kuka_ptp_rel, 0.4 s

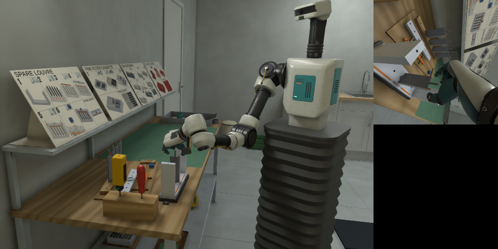R joints 32 2 72 -53 -106 30, 454 -384 168, -56 -33 -76, 51 -86 0, 33, tips 15 13 124, 15 80 126, 7 44 75, -10 41 66, -22 39 59. Torso joints 449. Base. Camera 1312 431 580, -73 -64 -23, -66 75 2

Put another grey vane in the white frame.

PTP_REL {A1 1.31, A2 1.89, A3 5.84, A4 3.27, A5 4.10, A6 -12.82}
GRIP(33.7)
SET_ring({ring_x 0.0, ring_y -0.9, ring_z 0.1})
